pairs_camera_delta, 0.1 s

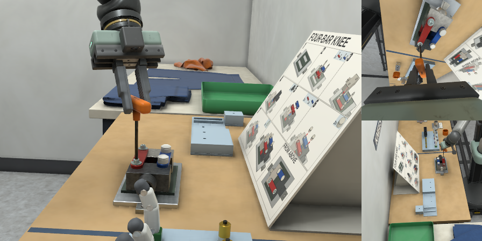R -69 -25 621, 21 93 -30, 91 -8 40, 19. Camera 282, 4 -97 -25

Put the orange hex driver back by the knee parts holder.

position x=+0 y=+0 z=-1 rotation rx=-0.6 ry=-0.3 rz=+0.2 grip=-6
